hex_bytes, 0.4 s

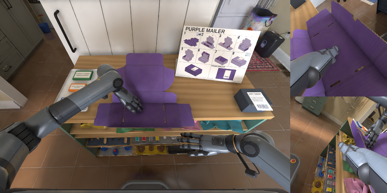R 249 616 161, -5 100 2, -94 -6 33, 28, tips 58 103 74, 33 143 96, 6 153 102, -22 144 97. L -124 596 379, -34 94 -9, -94 -34 -3, 29, tips 58 -103 74, 33 -143 96, 6 -153 101, -22 -144 97. Base. Head 0 53. Camera 1465, 0 79 61, 100 0 0

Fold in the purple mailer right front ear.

5D99387AF862806767B5A800800800800800800800800800800800800800800800800800800DAF80080080080080080080080E80D800800800800800800800800
